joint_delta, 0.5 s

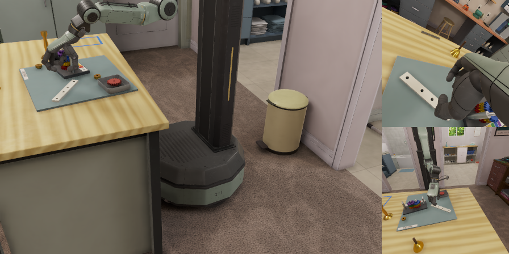R joints -11 9 92 -19 -69 39, 642 69 824, 3 6 -100, 91 -41 0, 23, tips 22 27 129, 23 85 130, 8 53 90, -13 49 80. Torso joints 705. Base. Camera 823 1520 1418, -40 -75 -52, -89 45 2

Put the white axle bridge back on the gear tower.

R448530375411529693501m500500500r500500500 B500500500
